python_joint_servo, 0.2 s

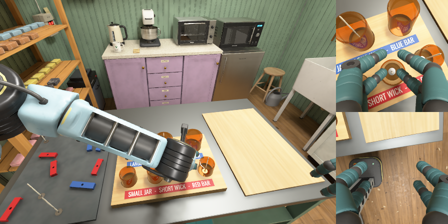R joints 80 118 -51 140 -69 94 -61, 283 -382 232, 20 -1 -98, -4 -100 0, 76, tips 19 -46 131, 19 46 131, -19 46 131, -19 -47 131. L joints 113 8 -115 114 -118 63 12, 447 -66 108, 58 -17 -80, -29 -96 0, 15, tips 19 16 131, 19 -16 131, -19 -16 131, -19 16 131. Torso joints 714. Base. Camera 138 -6 547, 78 -3 -62, -4 -100 0
right.servo_j([1.394, 2.058, -0.893, 2.446, -1.211, 1.648, -1.070])
right.gripper.move(0.076)
right.move_thumb(0.019, -0.046, 0.131)
right.move_index(0.019, 0.046, 0.131)
right.move_middle(-0.019, 0.046, 0.131)
right.move_ring(-0.019, -0.047, 0.131)
left.servo_j([1.979, 0.132, -2.006, 1.993, -2.057, 1.095, 0.203])
left.gripper.move(0.015)
left.move_thumb(0.019, 0.016, 0.131)
left.move_index(0.019, -0.016, 0.131)
left.move_middle(-0.019, -0.016, 0.131)
left.move_ring(-0.019, 0.016, 0.131)
torso.move(0.714)
base.move(0.000, 0.000, 0.000)

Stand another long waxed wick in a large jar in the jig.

right.gripper.move(0.077)
right.move_thumb(0.018, -0.046, 0.132)
right.move_index(0.019, 0.047, 0.131)
right.move_middle(-0.019, 0.047, 0.131)
left.servo_j([1.984, 0.135, -2.002, 1.994, -2.049, 1.097, 0.198])
left.gripper.move(0.016)
left.move_thumb(0.019, 0.016, 0.132)
